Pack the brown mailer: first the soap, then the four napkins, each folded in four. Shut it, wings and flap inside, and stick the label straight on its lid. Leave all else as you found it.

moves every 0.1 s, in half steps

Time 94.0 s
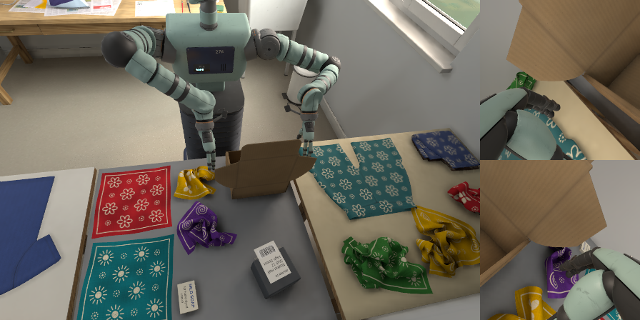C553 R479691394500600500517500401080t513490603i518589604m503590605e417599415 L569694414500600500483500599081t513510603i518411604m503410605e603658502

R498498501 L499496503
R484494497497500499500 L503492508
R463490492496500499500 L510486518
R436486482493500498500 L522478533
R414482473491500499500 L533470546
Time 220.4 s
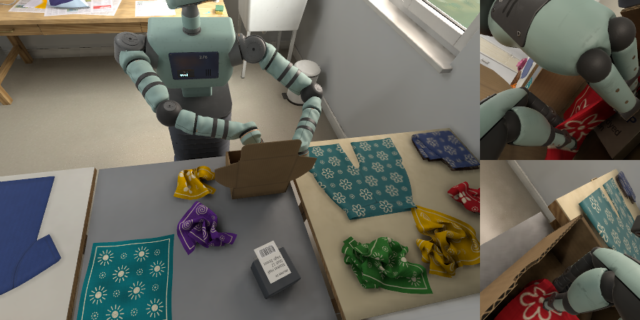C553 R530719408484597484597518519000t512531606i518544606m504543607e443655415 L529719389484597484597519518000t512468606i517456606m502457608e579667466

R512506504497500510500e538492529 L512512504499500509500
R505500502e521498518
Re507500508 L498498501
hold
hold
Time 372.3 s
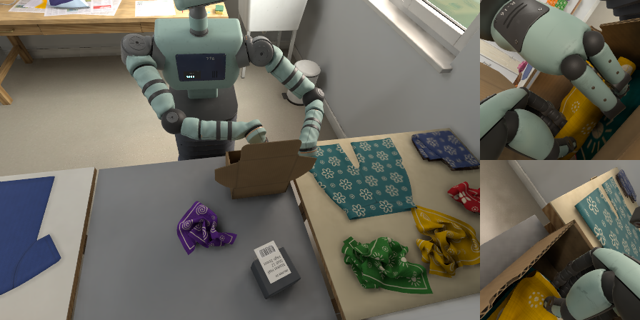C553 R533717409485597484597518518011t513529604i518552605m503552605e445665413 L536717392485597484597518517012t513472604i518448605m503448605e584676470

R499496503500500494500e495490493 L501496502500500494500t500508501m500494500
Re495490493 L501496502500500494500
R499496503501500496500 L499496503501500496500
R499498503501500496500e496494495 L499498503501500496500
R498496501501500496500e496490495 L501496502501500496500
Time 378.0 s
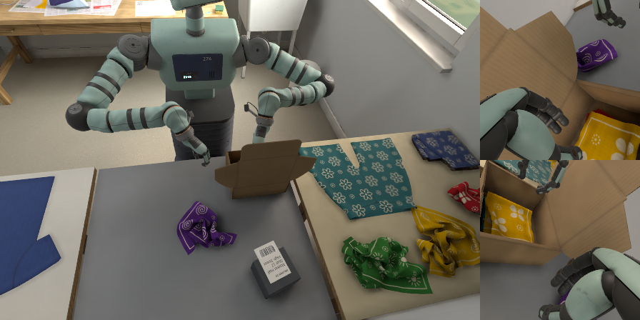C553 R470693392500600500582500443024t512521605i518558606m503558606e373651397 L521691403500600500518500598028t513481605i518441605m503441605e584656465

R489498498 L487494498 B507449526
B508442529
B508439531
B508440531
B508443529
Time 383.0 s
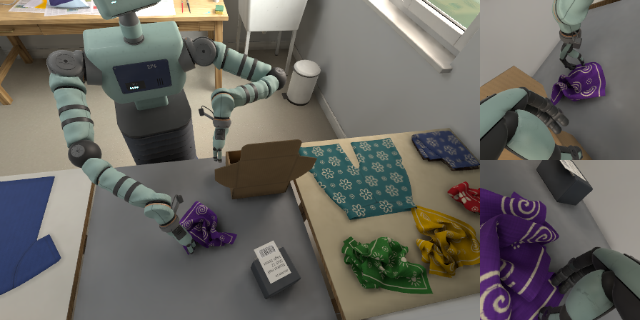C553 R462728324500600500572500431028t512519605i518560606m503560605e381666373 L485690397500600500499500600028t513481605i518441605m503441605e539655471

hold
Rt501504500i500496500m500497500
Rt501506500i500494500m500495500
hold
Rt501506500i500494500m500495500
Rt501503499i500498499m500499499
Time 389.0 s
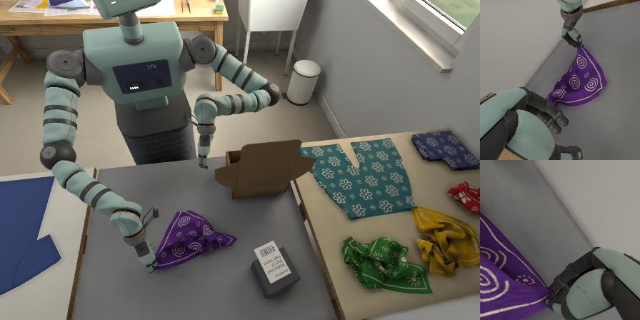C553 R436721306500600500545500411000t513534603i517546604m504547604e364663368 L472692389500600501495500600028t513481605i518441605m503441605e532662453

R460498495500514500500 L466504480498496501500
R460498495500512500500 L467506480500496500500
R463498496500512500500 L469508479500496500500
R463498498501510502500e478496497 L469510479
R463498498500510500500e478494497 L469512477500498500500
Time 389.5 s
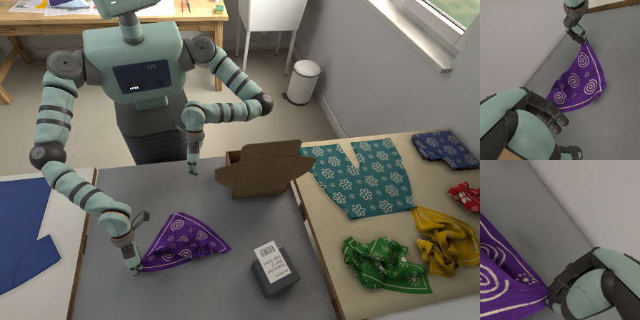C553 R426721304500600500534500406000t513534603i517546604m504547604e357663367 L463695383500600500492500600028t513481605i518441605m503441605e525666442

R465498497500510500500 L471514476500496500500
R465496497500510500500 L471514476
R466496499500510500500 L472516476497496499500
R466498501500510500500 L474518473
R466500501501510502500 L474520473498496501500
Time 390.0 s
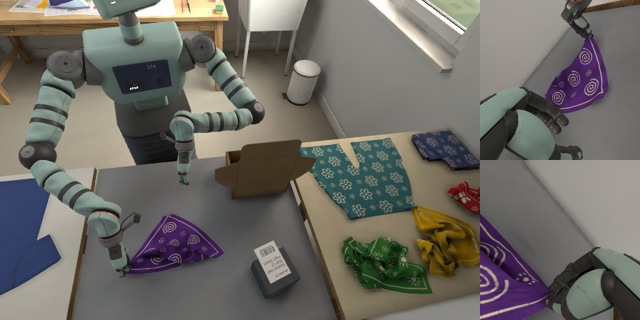C553 R417722303500600500525500403000t513534603i517546604m504547604e350662367 L455700375501600500489500599028t513481605i518441605m503441605e516670435

R466498501501510502500 L474522473
R467496503500510500500 L476522474500498500500
R469496502500510500500 L478522474500496500500
R475498502500508500500 L482518479
R484496503498506501500 L488512485
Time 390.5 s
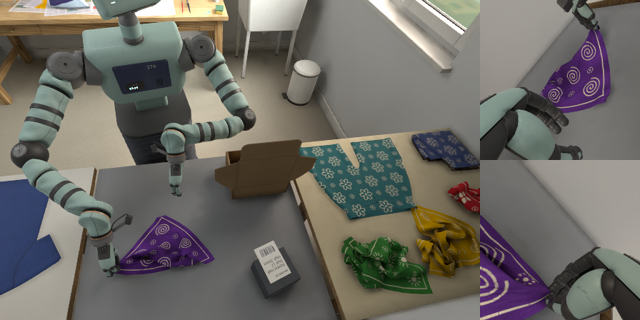C553 R409722303500600500517500401000t513534603i517546604m504547604e344662368 L449706368500600501486499599028t513481605i518441605m503441605e509674430

R493496505 L495504493
hold
hold
L501498502
R499496503
L495500493500496500500t500501500i500499500m500499500
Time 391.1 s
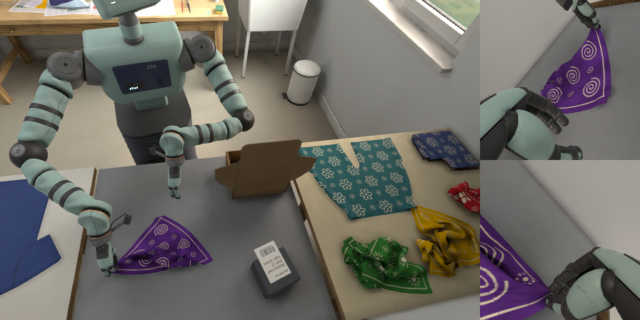C553 R407722303500600500515500401000t513534603i517546604m504547604e343663368 L448708366500600500486500599028t513481605i518441605m503441605e508674430

L488506479500490500500
L479516459498484501500
L469524443498480501500m500499500
L468528439500476500500
L469528443500474500500
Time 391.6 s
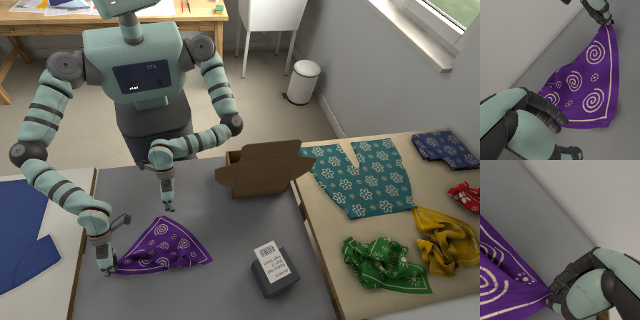C553 R407722303500600500515500401000t513534603i517546604m504547604e343663368 L443713355500600501472499596029t513482605i518440605m503440605e495675422

L475528454498472501500
L484526465497474499500
L490526476497480499500
L493528481
L495526487
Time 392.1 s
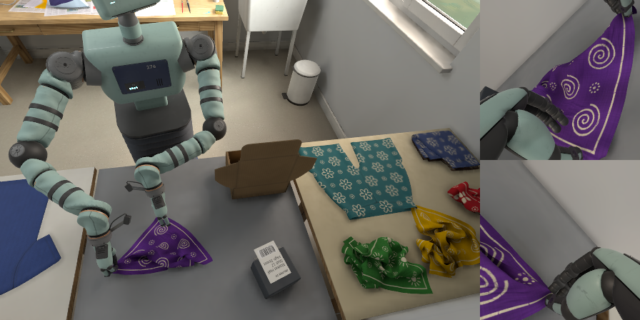C553 R407722303500600500515500401000t513534603i517546604m504547604e343663368 L438722344501600501452500588030t513482605i518440605m503439605e480676417

L497526491
L498522494
L499516498
L501508502
hold
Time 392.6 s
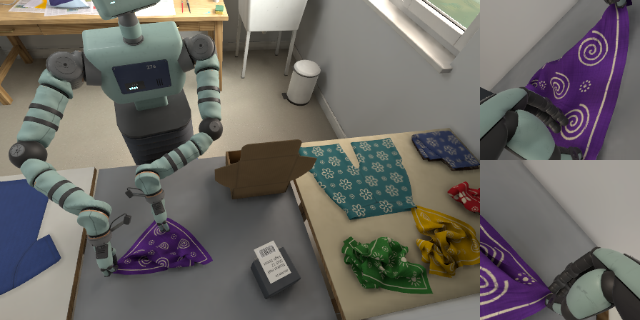C553 R407722303500600500515500401000t513534603i517546604m504547604e343662368 L437728342501600500452500588030t512482605i518440605m503439605e477676417

hold
hold
Lt500499500i500501500m500501500
Lt500495500i500505500m500505500
hold
Li500505500m500505500
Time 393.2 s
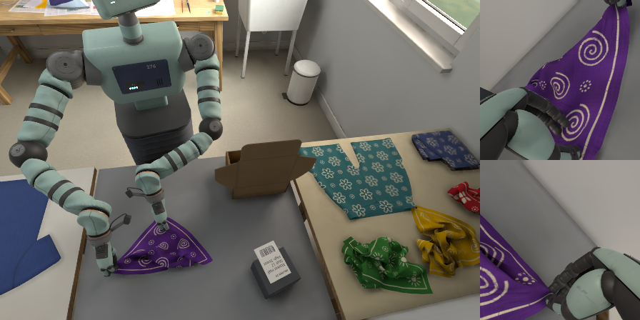C553 R407722303500600500515500401000t513534603i517546604m504547604e343663368 L437728342500600500452500588023t512479605i518444605m503443605e478676417

Lt500495500i500505500m500505500
Lt500495500i500504500m500505500
Lm500503500
Lt501496499i500503499
Lt501492498i500506499m500503499
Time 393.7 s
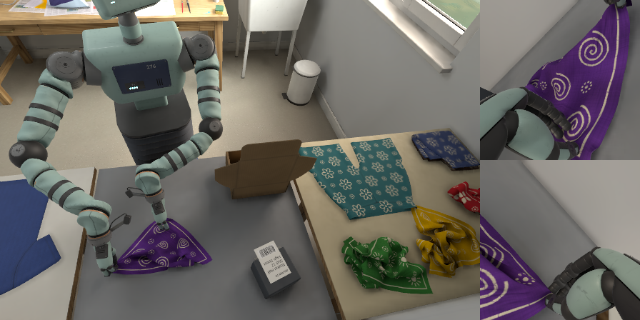C553 R407722303500600500515500401000t513534603i517546604m504547604e343663368 L437728342500600500452500588014t512474604i518449605m503448605e478676417

Lt501490497i499507498
hold
Lm500502500
Lt500499500
Lt500501501i500499501
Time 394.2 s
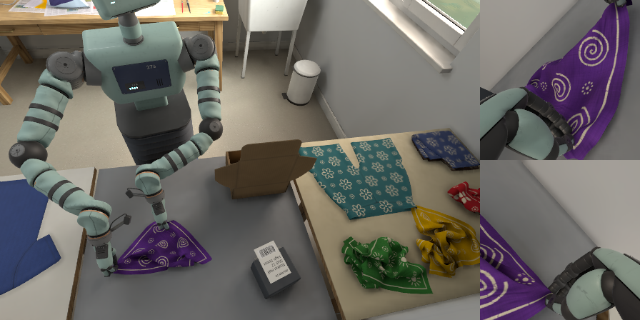C553 R407722303500600500515500401000t513534603i517546604m504547604e343663368 L437728342501600500452500588001t513466602i517455603m503452604e477677417

Lt500502501
Lt500503501i501498501
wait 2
Lt500502501m500499501
Lt500503501i500498501
hold
Lt500498500i500501500m500501500
Lt500497499i500502499
hold
Li500501500
Lt500500501
hold
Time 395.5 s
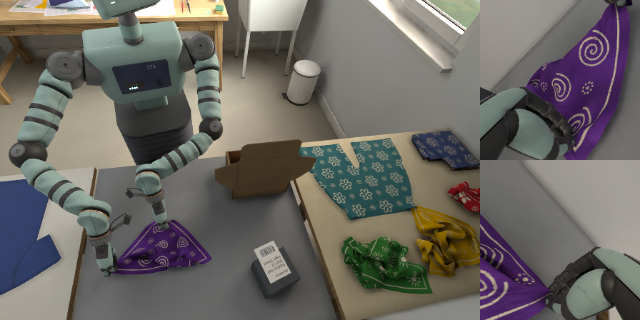C553 R407722303500600500515500401000t513534603i517546604m504547604e343663368 L437728342501600500452500588000t513467603i518455604m503453604e478677417

L501498504i500499500
Lm500501500
Lt500496498i500503499m500502499
Lt500495498i500504499m500503499
hold
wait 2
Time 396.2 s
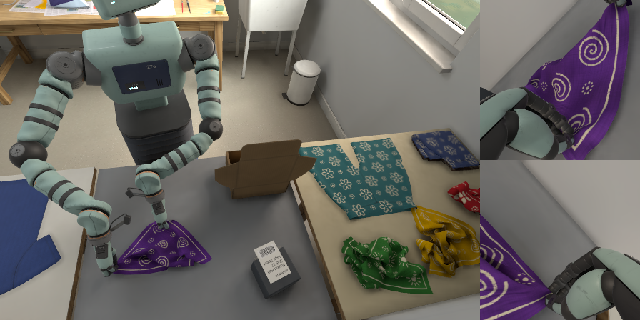C553 R407722303500600500515500401000t513534603i517546604m504547604e343663368 L437728342500600500452500588000t513465603i518456604m503454604e478677417

L502488499
L501480497
L501478497i499503499
L503478497t501497499
L503476497
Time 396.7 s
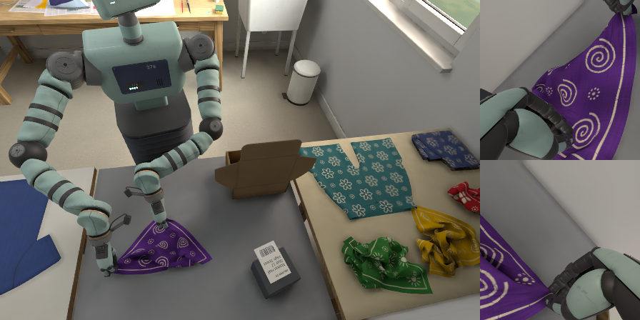C553 R407722303500600500515500401000t513534603i517546604m504547604e343663368 L438724340500600500452500588000t513464602i517456604m503455604e478675416

L501478497t500501502i500501501m500502501e501486491
L500486500
Lt500500502i500502501m500503502
Lt501500500i500501500m500499500
Lt501494498i500505498m500502499
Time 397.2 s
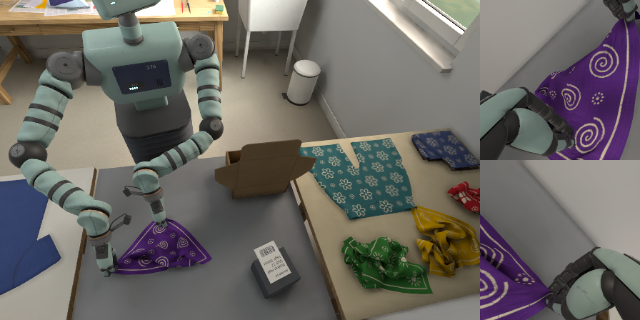C553 R407722303500600500515500401000t513534603i517546604m504547604e343663368 L438722340500600500452500588000t512466605i517457606m503457605e478673415

Lt501489496i500508497m500504498
hold
Lt501496499i500503499m500501500
L501496504t501500500i499500500m500497501
L502496506t501511501i500490501m500489501
L502498506500498500500t501521501i500478501m500479501
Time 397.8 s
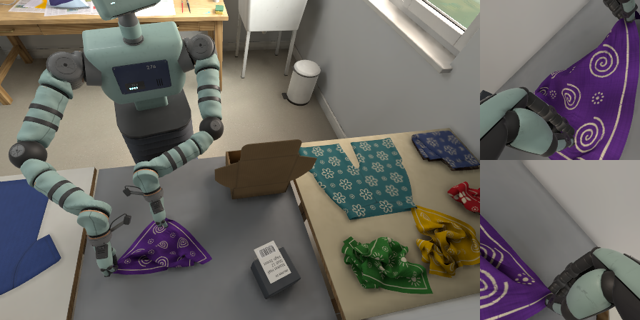C553 R407722303500600500515500401000t513534603i517546604m504547604e343663368 L438722340500600500452500588000t512466604i518456606m503456605e478674416

L500498506t500523500i500479500m501478500
L500498506i499483499m501484500
L502498506t500509499m500491499
L502498506500498500500
L502500506m500498500
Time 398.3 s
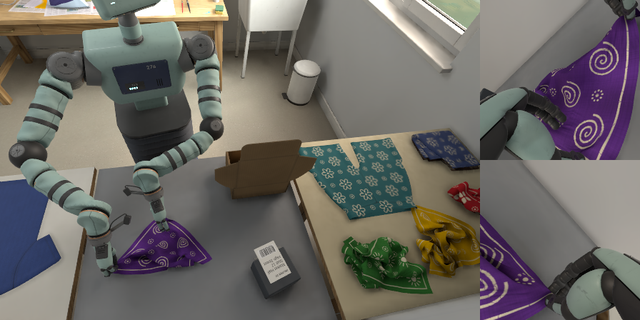C553 R407722303500600500515500401000t513534603i517546604m504547604e343663368 L438722341501600500451500587042t513488604i517433605m503433605e478674416

L502500506
L502500506498498501500
L502500506
L502500506
L499502504
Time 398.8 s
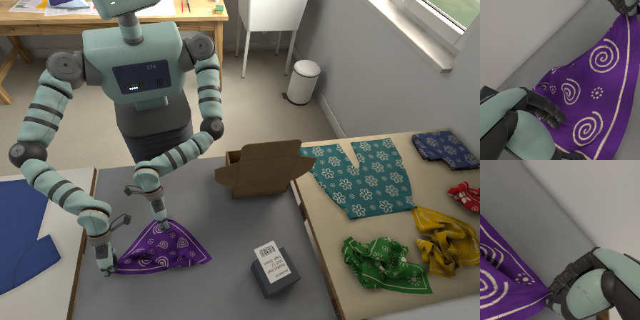C553 R407722303500600500515500401000t513534603i517546604m504547604e343663368 L438723342500600500450501587044t513489604i517433605m504432605e479675416

L499502504501498502500
L499502504
L501504504
L501506504
L501510504
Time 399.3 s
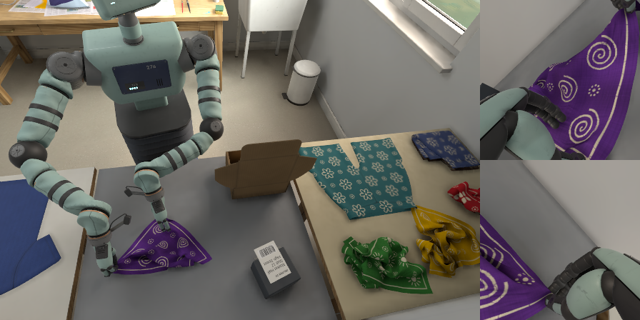C553 R407722303500600500515500401000t513534603i517546604m504547604e343663368 L438725342500600500449500586044t513489604i517433605m504432605e478676417

L501512504
L501512504
L501508504
hold
hold
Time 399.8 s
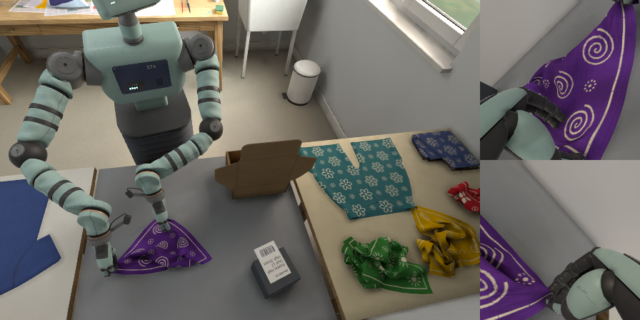C553 R407722303500600500515500401000t513534603i517546604m504547604e343663368 L438728342500600500449500586044t513489604i517433605m504432605e478677417

Lt500499500m500501500
Lt500494500i500506500m500506500
Lt500488500i500512500m500512500
Li500512500m500512500
Lt500489500i500511500m500511500
Lt500497500i500506500m500505500
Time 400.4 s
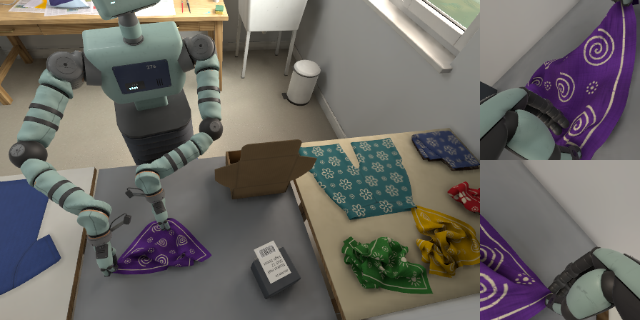C553 R407722303500600500515500401000t513534603i517546604m504547604e343663368 L438728342499600500449500586022t513479604i517444606m504444605e478677417

Lt500497500m500504500
Lt500497500
Lt500496500
Lt500498500i500503500
Lt501494498i500506498m500503499
Lt501490498i500509498m500504499
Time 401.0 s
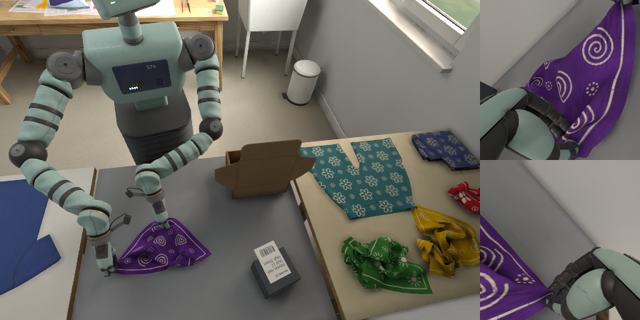C553 R407722303500600500515500401000t513534603i517546604m504547604e343663368 L438728342499600500449500586011t513474604i517451605m504449605e478677417

Lt501492498i500506498
hold
Lt500499500i500501500m500501500
Lt500501500i500500501
Lt500502501i500499501
Lt500503501
hold
Lm500500501
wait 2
L501496502t499502501i500498500m500499500
Li500497500m500498500
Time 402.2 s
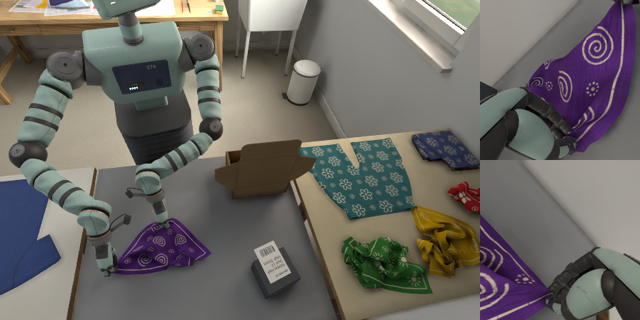C553 R407722303500600500515500401000t513534603i517546604m504547604e343663368 L438728342500600500449500586005t513471604i517454605m504452605e478677417

Li500496501m500498500
L501496504
Lt500501501
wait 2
Lt500499500i500503500m500501500
Lt500495500i500506500m500504500
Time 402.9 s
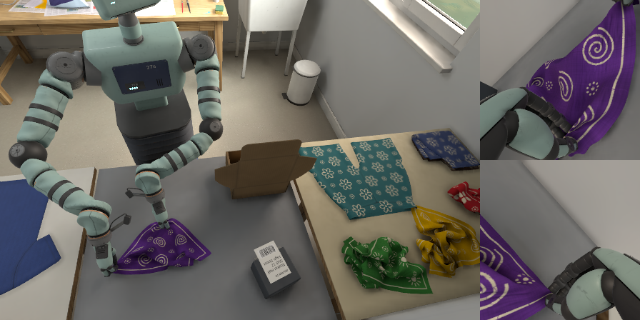C553 R407722303500600500515500401000t513534603i517546604m504547604e343663368 L438728342500600500449500586007t513471605i517451606m504451605e478677417

Lt500494500i500506500
Li500507499m500505500
Lt500494500i500507498m500505500
Lt500493499i500507498m500505500
Lt500496499i500505498m500506499
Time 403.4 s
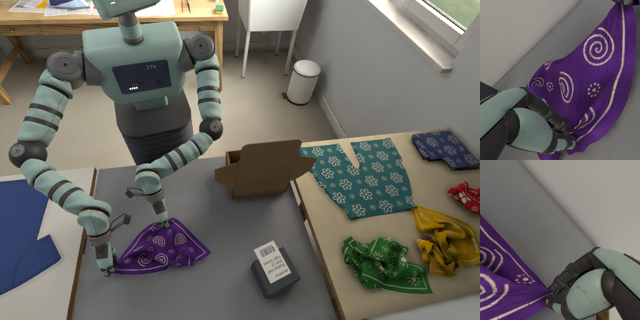C553 R407722303500600500515500401000t513534603i517546604m504547604e343663368 L438727342500600500449500586000t513468606i518455606m504455606e478677417

Lt500497498i500502499m500507499
Lt500492498i499504499m500503499
Lt501487497i499507498m500503498
Lt501483495i499509497m500503497
hold
Lt501484495i499510496m501505497
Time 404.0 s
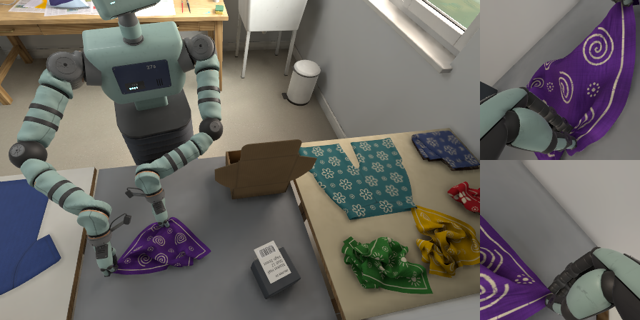C553 R407722303500600500515500401000t513534603i517546604m504547604e343663368 L438727342500600500449500586000t513467606i518455606m503456606e478677417

hold
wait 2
L503494501
L504486499
L503478497
L504472494
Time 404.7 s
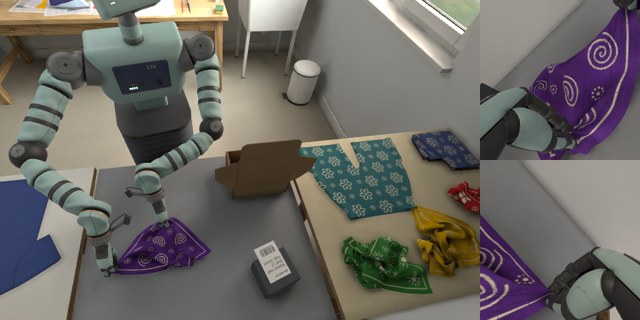C553 R407722303500600500515500401000t513534603i517546604m504547604e343663368 L438725341500600500449500586000t513467606i518455606m504455606e478676417

L504470494
L505472496
L505476496
L503482497
L502490499
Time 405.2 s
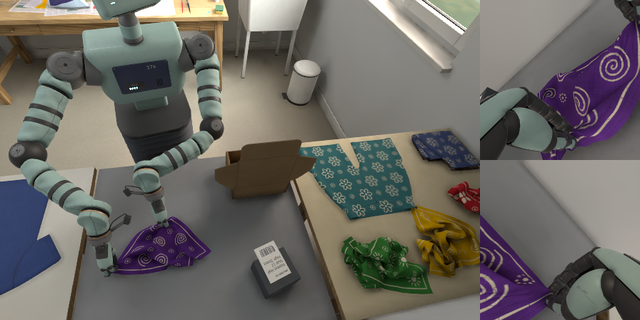C553 R407722303500600500515500401000t513534603i517546604m504547604e343663368 L439719339500600500449500586000t513467606i518455606m504455606e479674416

L501494502
hold
L501496504
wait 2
R499484503498502501500 L502488495499502498500
R498468501498506501500 L506478487497506499500
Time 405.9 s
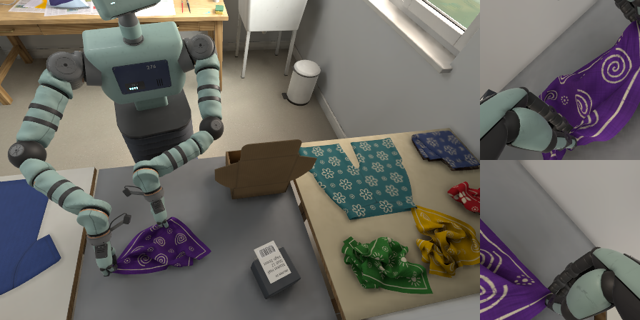C553 R407720303500600499514499401000t513534603i517546604m504547604e342662368 L439718338500600500450500587000t513467606i518455606m504455606e478673415

R496452499497510499500 L510466480497510499500e510472486
R496442501497510499500 L512456473497514499500e509464484
R496438499496510501500 L512452468496514499500
R493436498496512501500 L512452468496514499500
R494438500496512499500 L509452471496514499500
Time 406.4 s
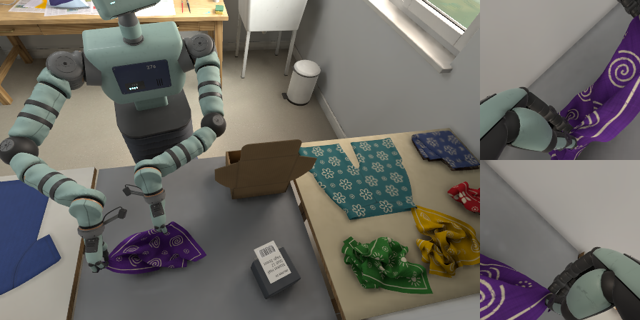C553 R405706302500600497504497400000t513534603i517546604m504547604e340656367 L442708330501600497460503592000t513467606i518455606m504455606e480665412

R494438500496512501500 L509450471496514499500
R494436500496512501500 L507450472495514498500
R496436499494512500500 L507450472495512498500
R495436498494510500500 L506448475493512498500
R493434498494510502500 L504446475491510499500
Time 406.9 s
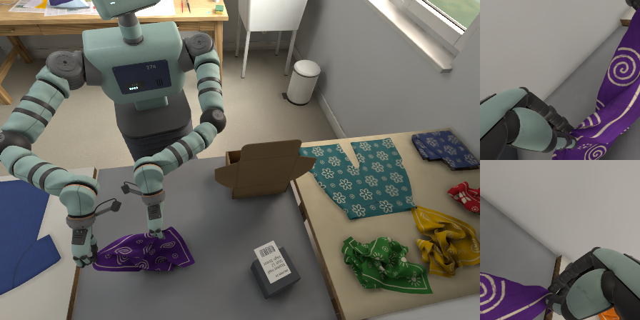C553 R403688301499600491493491401000t513534603i517546604m504547604e339650365 L444694321502600492473509596000t513467606i518455606m504455606e481657409

R493434498492510503500 L504446475491510499500
R493436498492510501500e504468494 L507448476493510498500
R495436498492510501500 L507446476493510498500
R495438498494510502500 L506448475491510499500
R495444498492512503500 L505452473491510499500
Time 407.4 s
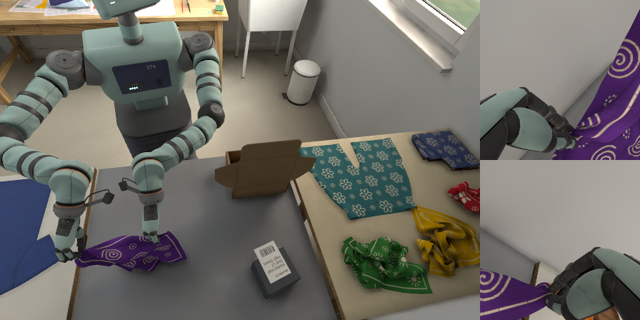C553 R401673299497599485484485402000t513534603i517546604m504547604e340642364 L445681314503599485482515597000t513467606i518455606m504455606e479649406

R496446495490512501500 L506452468491512499500
R497448491490512501500 L507454466489512500500
R497454486489512504500 L507458466487512500500
R500464487491510503500 L507466470489510500500
R499474492492506503500 L505476479491508499500
